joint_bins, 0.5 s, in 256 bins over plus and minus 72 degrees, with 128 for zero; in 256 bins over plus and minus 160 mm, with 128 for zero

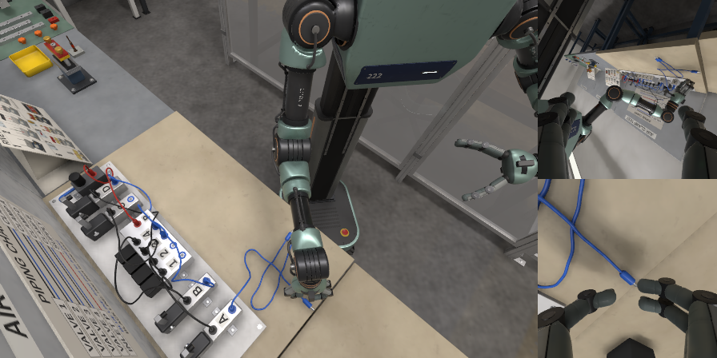R joints 15 5 79 9 -87 -88, 529 -252 887, 13 8 -99, 5 99 9, 24, tips 0 -21 129, 12 19 131, -12 20 131. L joints -14 50 115 -63 86 27, 302 188 1131, -23 -91 -35, 93 -10 -36, 126, tips 0 75 145, 12 -74 147, -12 -74 147. Torso joints 878. Base. Camera 653 -400 1780, -50 8 -86, 12 99 2

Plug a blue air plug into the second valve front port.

140 125 108 123 128 75 49 128 128 128 128 128 128 128 128 128 128 128 128 128 128 128 255 128 128 128 128 128 128 128 128 128 128 128 128 128
